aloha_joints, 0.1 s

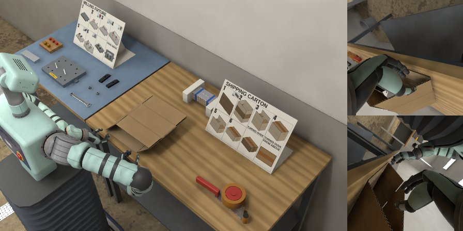R joints 46 73 -112 108 -103 -66 111, 336 -215 92, 90 40 -16, -37 91 17, 28, tips 12 19 104, 18 59 105, 3 59 105. L joints 26 30 -79 115 -1 -83 -8, 349 45 40, 92 27 -28, -7 82 57, 28, tips 13 -19 104, 18 -60 105, 4 -60 105. Torso joints 373. Base. Camera -325 -1251 1643, 46 51 -73, 70 -71 -5
[0.451, 0.523, -1.385, 2.015, -0.020, -1.457, -0.143, 0.34, 0.013, -0.019, 0.104, 0.018, -0.060, 0.105, 0.004, -0.060, 0.105, 0.804, 1.268, -1.947, 1.880, -1.796, -1.153, 1.943, 0.35, 0.012, 0.019, 0.104, 0.018, 0.059, 0.105, 0.003, 0.059, 0.105, 0.373, 0.000, 0.000, 0.000]

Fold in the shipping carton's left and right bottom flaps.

[0.477, 0.535, -1.431, 2.006, -0.090, -1.430, -0.167, 0.34, 0.012, -0.019, 0.104, 0.018, -0.060, 0.105, 0.004, -0.059, 0.105, 0.741, 1.251, -1.891, 1.834, -1.724, -1.260, 2.085, 0.35, 0.012, 0.019, 0.104, 0.018, 0.060, 0.105, 0.003, 0.060, 0.106, 0.373, 0.000, 0.000, 0.000]
